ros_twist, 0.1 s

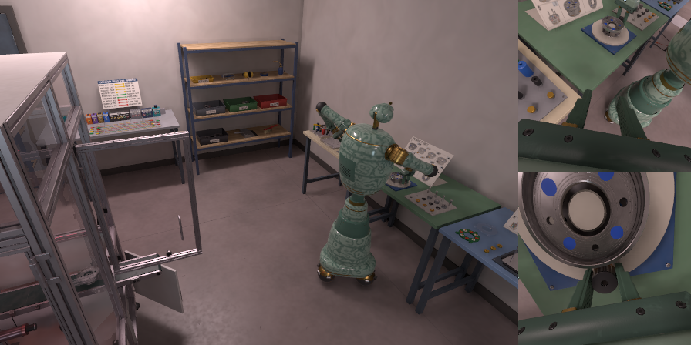R 431 -44 893, -1 -1 -100, 100 -2 -1, 33. L 184 464 1078, 38 -66 -65, -86 -51 0, 40. Base. Camera -1528 -1557 2198, 35 80 -49, 92 -40 0

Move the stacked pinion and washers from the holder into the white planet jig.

right_twist: {linear: {x: -0.009, y: 0.004, z: -0.039}, angular: {x: 0.00, y: 0.00, z: 0.00}}
right_gripper: {position: 0.023}
left_twist: {linear: {x: 0.000, y: 0.000, z: 0.000}, angular: {x: 0.00, y: 0.00, z: 0.00}}
left_gripper: {position: 0.040}
cmd_vel: {linear: {x: 0.000, y: 0.000}, angular: {z: 0.00}}
